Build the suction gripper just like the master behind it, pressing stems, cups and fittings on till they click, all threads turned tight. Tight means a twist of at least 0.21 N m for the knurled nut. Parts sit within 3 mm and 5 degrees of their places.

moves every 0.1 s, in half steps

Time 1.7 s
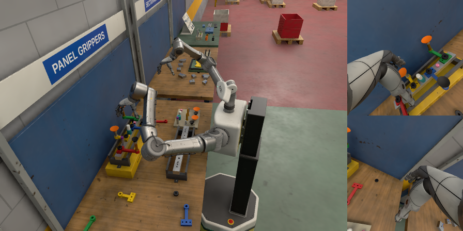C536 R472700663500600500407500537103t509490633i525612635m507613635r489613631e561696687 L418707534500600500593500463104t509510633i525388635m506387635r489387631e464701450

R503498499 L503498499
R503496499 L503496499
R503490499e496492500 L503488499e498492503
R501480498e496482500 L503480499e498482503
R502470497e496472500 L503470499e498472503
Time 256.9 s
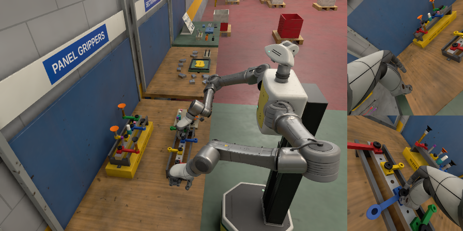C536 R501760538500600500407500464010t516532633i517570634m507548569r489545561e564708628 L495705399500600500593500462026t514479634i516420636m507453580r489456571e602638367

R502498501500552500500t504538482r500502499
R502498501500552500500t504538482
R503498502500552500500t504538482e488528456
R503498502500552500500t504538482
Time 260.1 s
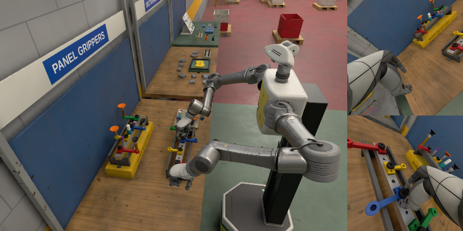C536 R500760539499600500412499453020t514525634i516577635m507547580r489543571e564706630 L495705399500600500593500462026t514479634i516420636m507453580r489456571e602638367

Rt500503500i500498500m500501500r500500501
R503498502t500502501i500498501m500500501r500500501
Rt500504499i500494499m500500501r500500501
Rt502523493i503476493m500500497r500500497
Rt504538484i506462483m500500496
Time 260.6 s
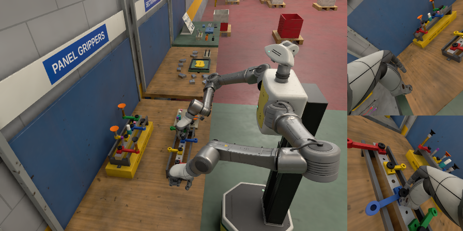C536 R501760539499600500412499453011t516532633i517572635m507547579r489544571e564706630 L495705399500600500593500462026t514479634i516420636m507453580r489456571e602638367

Rt504539483i507460481r500500497
Rt504538483m500500497r500500497
Rt504538482m500500497r500500497
Rt504538482m500500497r500500497
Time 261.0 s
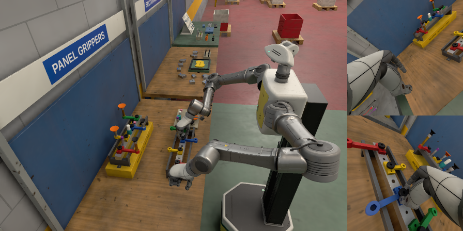C536 R501760539499600500412499453010t516533633i517571635m507547574r489544566e564706630 L495705399500600500593500462026t514479634i516420636m507453580r489456571e602638367

Rt504538482m500500497r500501497
Rt505543478i508456476m500500497r500501497
Rt506546475i509453473m500500497r500501497
R502498501500502500500t506547474i509452472m500500497
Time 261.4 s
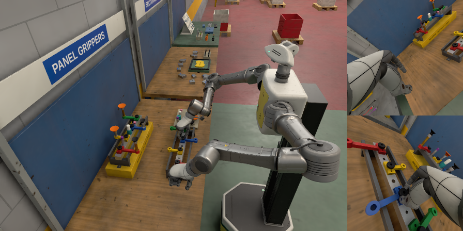C536 R501760539499600500412499453009t516533633i517571635m507547571r489545563e564706630 L495705399500600500593500462026t514479634i516420636m507453580r489456571e602638367

R502496501498514499500t506547474i509452471m500501498r500501498
R502496501498528499500t506546474i510451471m500501498
R502498501500538500500t506546474m500501499r500501499e495524476
R502496501502540501500t506546474m500501499r499501499
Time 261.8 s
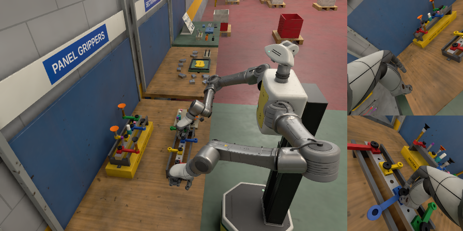C536 R501761539500600499405500468010t516534633i518572635m507548568r489546561e565709628 L495705399500600500593500462026t514479634i516420636m507453580r489456571e602638367

R503496499500540500500t506546474
R503498502500492500500t506546474
Rt506546474i509453473
Rt506545474i510452472
